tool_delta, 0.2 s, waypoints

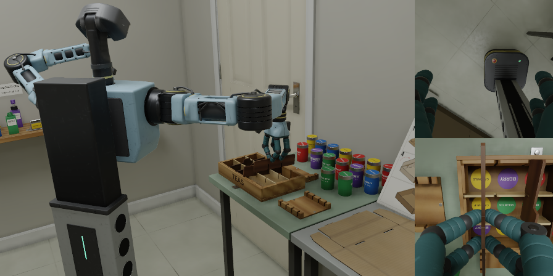R 202 521 1318, -6 100 -3, -46 0 89, 0, tips 18 -7 130, 19 7 130, -19 6 130, -19 -7 130. L -438 356 1630, 0 100 0, 93 0 -37, 112, tips 19 66 131, 19 -66 131, -19 -66 131, -19 66 131. Base. Camera 649, -2 31 95, 100 7 0

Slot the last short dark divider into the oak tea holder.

R500522519499502500500t500518489i500471480m500472481r500528481 L500500500500500500500 B500500500
